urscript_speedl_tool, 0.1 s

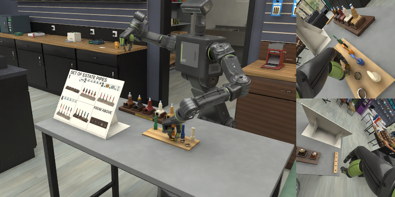R -132 289 1751, 0 100 0, -83 0 -56, 6, tips 15 32 124, 15 62 125, 7 44 74, -10 40 66, -21 39 59. L 124 619 1179, 0 100 0, 63 0 -78, 9, tips 15 -30 124, 15 -64 125, 7 -43 68, -10 -40 60, -21 -39 55. Base. Camera 642, 0 34 94, 100 -1 0

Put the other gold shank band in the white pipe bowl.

speedl(in_tool([0.000, 0.000, 0.000, 0.00, 0.00, 0.00]), a=5) # right
rq_move(240) # right
set_thumb([0.000, 0.000, 0.000]) # right
set_index([0.000, 0.000, 0.000]) # right
set_middle([0.000, 0.000, 0.000]) # right
set_ring([0.000, 0.000, 0.000]) # right
set_little([0.000, 0.000, 0.000]) # right
speedl(in_tool([0.000, 0.000, 0.000, 0.00, 0.00, 0.00]), a=5) # left
rq_move(255) # left
set_thumb([0.009, -0.015, -0.001]) # left
set_index([0.009, 0.012, 0.002]) # left
set_middle([0.001, -0.010, -0.006]) # left
set_ring([0.000, 0.000, 0.000]) # left
set_little([0.000, 0.000, 0.000]) # left
set_base([0.000, 0.000, 0.00])
